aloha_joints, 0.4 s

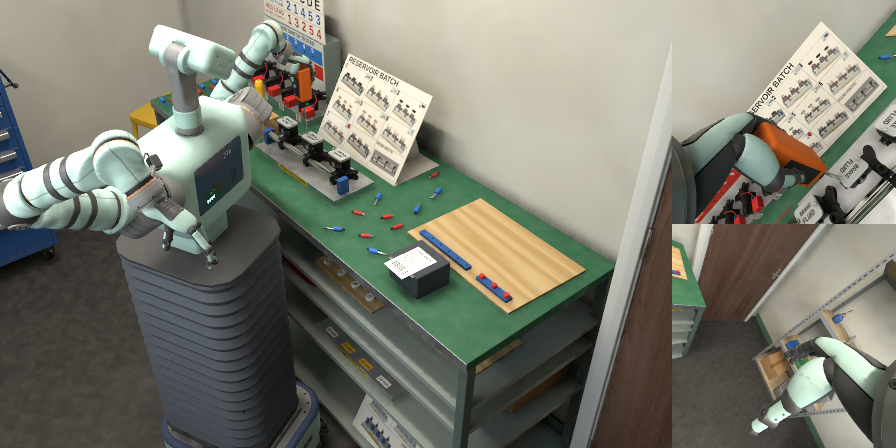R joints 44 126 -10 98 150 -95 42, 353 -432 505, 0 0 -100, 100 0 0, 81, tips 13 -10 103, 18 89 104, 3 90 105. L joints -51 29 104 129 121 -130 63, -34 593 286, 0 0 -100, -48 -88 -1, 35, tips 12 -15 104, 20 -63 105, 5 -62 106. Torso joints 310. Base. Camera 1057 -1141 1284, -40 69 -60, 88 47 -4
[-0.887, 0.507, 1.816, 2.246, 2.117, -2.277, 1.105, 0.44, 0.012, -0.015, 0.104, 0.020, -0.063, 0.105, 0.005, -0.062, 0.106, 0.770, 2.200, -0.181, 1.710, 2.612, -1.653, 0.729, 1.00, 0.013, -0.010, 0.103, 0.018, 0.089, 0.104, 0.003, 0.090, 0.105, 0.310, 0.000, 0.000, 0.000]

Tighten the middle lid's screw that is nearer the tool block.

[-0.879, 0.507, 1.808, 2.247, 2.106, -2.276, 1.102, 0.25, 0.016, -0.057, 0.086, 0.018, -0.041, 0.098, 0.004, -0.040, 0.096, 0.770, 2.199, -0.182, 1.710, 2.612, -1.652, 0.728, 1.00, 0.013, -0.010, 0.103, 0.018, 0.089, 0.104, 0.003, 0.090, 0.105, 0.310, 0.000, 0.000, 0.000]
